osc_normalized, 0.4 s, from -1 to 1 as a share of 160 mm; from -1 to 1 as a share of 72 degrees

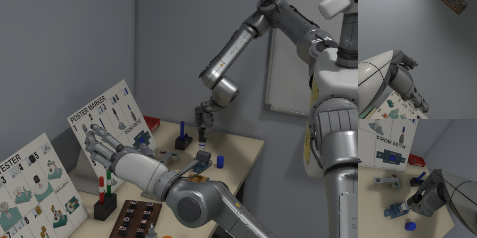R 486 -452 138, 0 0 -100, 66 -76 0, 11, tips 15 32 134, 16 69 135, 7 48 68, -11 47 60. L 531 415 512, 56 -83 3, -76 -53 -38, 104, tips 9 10 133, 25 -112 135, 7 -113 135, -11 -113 131. Base. Camera 189 1508 1069, 18 -90 -41, -98 -21 4

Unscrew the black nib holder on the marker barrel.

[0.002, 0.003, 0.002, -0.002, 0.002, -0.081, 0.76, -0.006, -0.163, 0.056, -0.025, 0.156, 0.056, 0.000, 0.000, 0.000, 0.000, 0.000, 0.000, -0.002, 0.001, 0.001, 0.000, 0.000, 0.000, -1.00, 0.000, 0.000, 0.000, 0.000, 0.000, 0.000, 0.000, 0.000, 0.000, 0.000, 0.000, 0.000, 0.000, 0.000, 0.000]
